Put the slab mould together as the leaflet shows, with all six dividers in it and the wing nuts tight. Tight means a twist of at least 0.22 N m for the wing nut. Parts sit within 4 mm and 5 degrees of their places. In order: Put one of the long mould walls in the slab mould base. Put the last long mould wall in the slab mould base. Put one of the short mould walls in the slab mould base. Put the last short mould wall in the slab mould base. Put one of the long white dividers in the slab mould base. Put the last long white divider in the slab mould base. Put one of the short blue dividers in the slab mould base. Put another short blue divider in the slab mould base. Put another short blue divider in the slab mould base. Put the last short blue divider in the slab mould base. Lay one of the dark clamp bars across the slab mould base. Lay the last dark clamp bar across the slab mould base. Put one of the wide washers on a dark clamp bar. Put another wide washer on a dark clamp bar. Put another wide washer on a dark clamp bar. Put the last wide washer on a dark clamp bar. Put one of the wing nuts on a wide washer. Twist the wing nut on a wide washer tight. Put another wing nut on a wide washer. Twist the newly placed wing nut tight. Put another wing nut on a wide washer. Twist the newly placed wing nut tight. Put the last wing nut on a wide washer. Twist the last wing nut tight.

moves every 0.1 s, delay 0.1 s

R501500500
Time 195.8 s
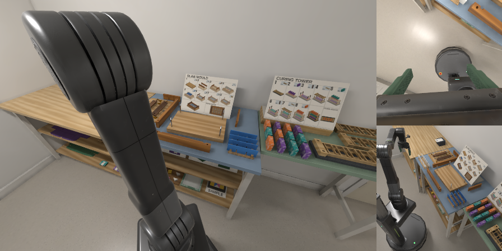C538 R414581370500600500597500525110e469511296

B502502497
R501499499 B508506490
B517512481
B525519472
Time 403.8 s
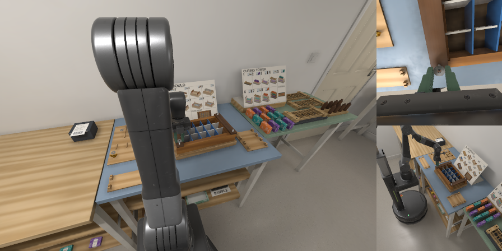C538 R485629379500600500597500526022e478513308

hold
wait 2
R500501500
R500502500
R500504500
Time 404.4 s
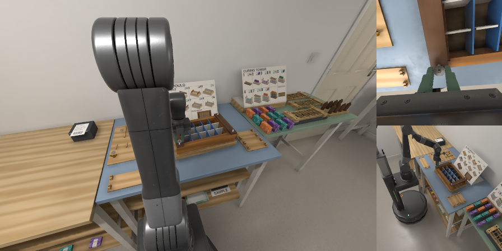C538 R485630379500600500597500526022e478513308

R499505499
R499505499
R500505499
R500505499
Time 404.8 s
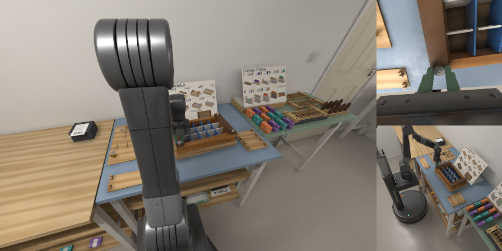C538 R485632379500600500597500525022e478513309

R500505500
R500504500
hold
hold
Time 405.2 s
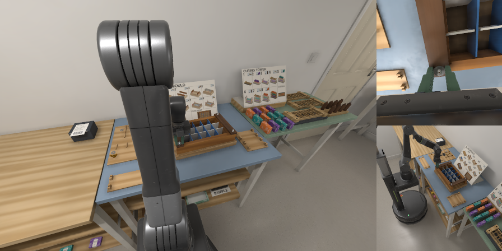C538 R485634380500600500597500526022e478514311

R500499499500500500510
R500499499500500500508
hold
hold
hold
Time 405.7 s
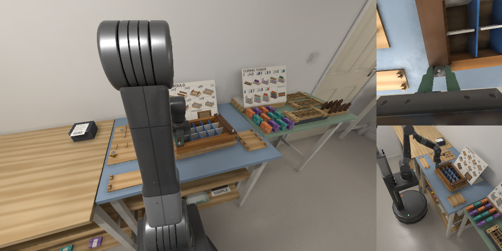C538 R485634379500600500597500526028e478514311

hold
hold
R499494499
R498485500
R485483500
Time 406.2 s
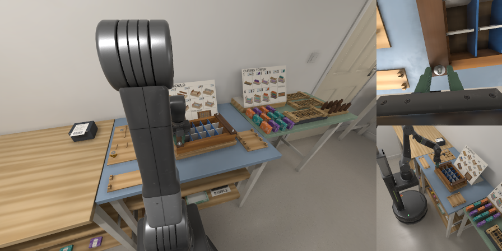C538 R485632379500600500597500525030e478513310

R467488501
R453493502
R447496502
R446498502
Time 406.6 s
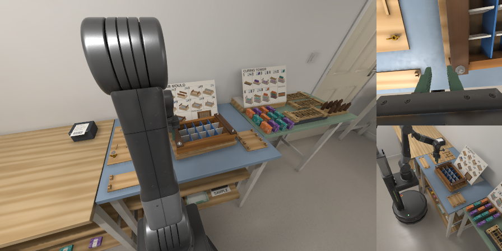C538 R469627380500600500597500526030e475513307

R446499502
R446500501
R445500502
R445500502
